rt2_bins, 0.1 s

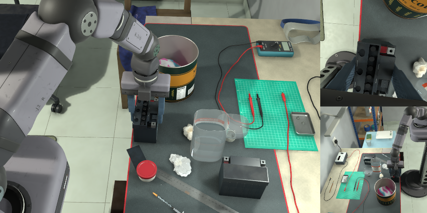R 295 427 55, 0 0 -100, 100 -5 0, 70. Camera 350 -244 861, -2 66 -75, 100 3 1

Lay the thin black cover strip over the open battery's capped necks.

0 128 128 123 128 128 128 60
